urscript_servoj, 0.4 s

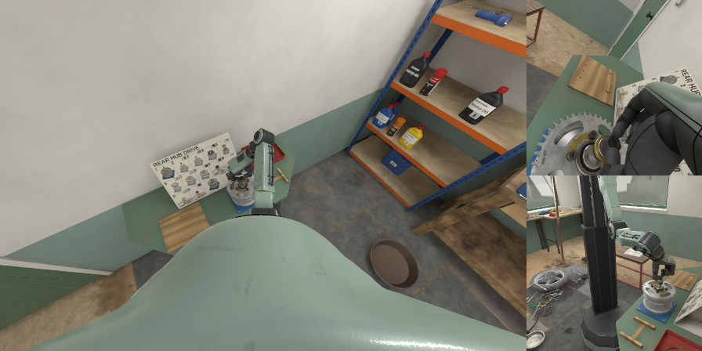R joints 4 25 78 38 -110 -95, 582 80 200, 0 0 -100, -21 98 0, 7, tips 22 37 129, 24 74 131, 8 52 89, -14 49 80. Torso joints 827. Base. Head -3 58. Camera 99 -4 992, 53 -3 -85, -5 -100 0
servoj([0.0666, 0.4383, 1.3613, 0.6639, -1.9185, -1.6546])
rq_move(240)
set_thumb([0.022, 0.037, 0.129])
set_index([0.024, 0.074, 0.131])
set_middle([0.008, 0.052, 0.089])
set_ring([-0.014, 0.049, 0.080])
set_torso([0.827])
set_base([0.000, 0.000, 0.0000])
set_head([-0.0547, 1.0132])

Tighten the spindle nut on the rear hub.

servoj([0.0915, 0.3438, 1.5086, 0.6658, -1.7898, -1.3958])
rq_move(255)
set_thumb([0.023, 0.043, 0.125])
set_index([0.025, 0.066, 0.126])
set_middle([0.008, 0.052, 0.086])
set_ring([-0.014, 0.049, 0.076])
set_base([0.000, 0.000, 0.0001])
